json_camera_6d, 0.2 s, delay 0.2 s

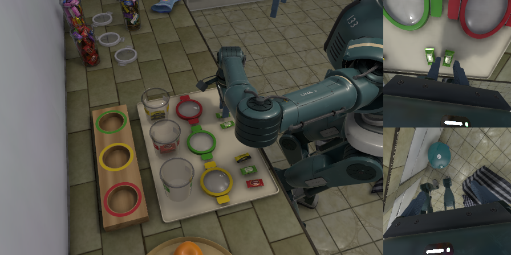R 322 -448 1123, 0 64 77, 48 -68 56, 110. L 107 -59 1002, 0 65 76, -15 -75 64, 31. Base. Camera 772, 0 -64 -77
{"right": {"position": [0.322, -0.448, 1.123], "rotation": [-0.878, -0.366, 0.307, 0.478, -0.676, 0.561], "gripper": 0.110}, "left": {"position": [0.107, -0.059, 1.002], "rotation": [-0.989, 0.116, -0.096, -0.151, -0.755, 0.638], "gripper": 0.031}, "base": [0.000, 0.000, 0.000]}

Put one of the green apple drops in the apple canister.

{"right": {"position": [0.322, -0.447, 1.123], "rotation": [-0.878, -0.366, 0.307, 0.478, -0.676, 0.561], "gripper": 0.110}, "left": {"position": [0.107, -0.055, 1.007], "rotation": [-0.989, 0.114, -0.092, -0.146, -0.755, 0.639], "gripper": 0.035}, "base": [0.000, 0.000, 0.000]}
